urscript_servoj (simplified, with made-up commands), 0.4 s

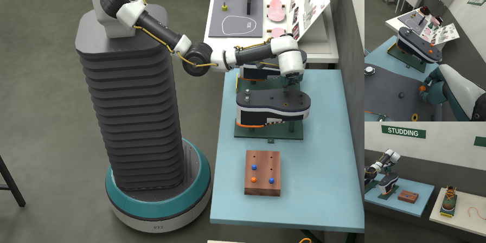R joints 48 19 60 51 -101 -74, 573 -301 181, 0 0 -100, 29 96 0, 5, tips 14 32 124, 16 59 125, 7 44 73, -10 40 65, -21 39 59. Torso joints 441. Base. Camera 264 -1600 1338, -4 71 -70, 100 -2 -8
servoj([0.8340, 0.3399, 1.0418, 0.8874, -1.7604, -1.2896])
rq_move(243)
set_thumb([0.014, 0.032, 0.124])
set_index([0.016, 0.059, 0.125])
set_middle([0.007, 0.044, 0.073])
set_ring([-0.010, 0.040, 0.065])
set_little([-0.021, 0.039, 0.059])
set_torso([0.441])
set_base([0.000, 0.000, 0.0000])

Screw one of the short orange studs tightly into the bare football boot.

servoj([0.5559, 0.3286, 1.4893, 0.6431, -1.4925, -0.5067])
rq_move(255)
set_thumb([0.017, 0.050, 0.118])
set_index([0.019, 0.044, 0.119])
set_middle([0.007, 0.044, 0.069])
set_ring([-0.010, 0.040, 0.061])
set_little([-0.020, 0.039, 0.054])
set_base([0.000, 0.000, 0.0002])
